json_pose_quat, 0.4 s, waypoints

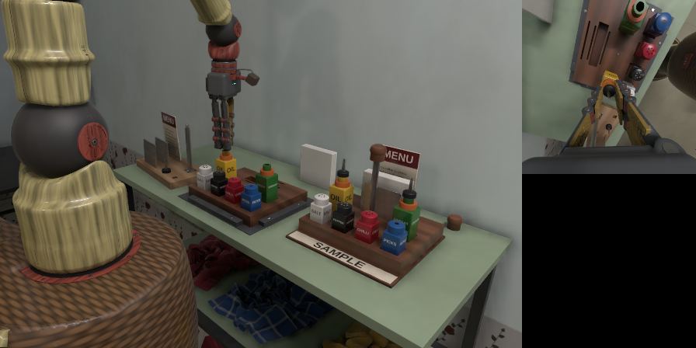R 526 83 150, -1 0 -100, -99 -16 0, 24. Base. Camera -282 -546 460, 78 50 -37, 54 -84 1
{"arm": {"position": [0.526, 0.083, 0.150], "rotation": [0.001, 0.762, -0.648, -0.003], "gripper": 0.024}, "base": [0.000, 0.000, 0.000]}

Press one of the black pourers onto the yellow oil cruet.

{"arm": {"position": [0.525, 0.083, 0.135], "gripper": 0.016}}
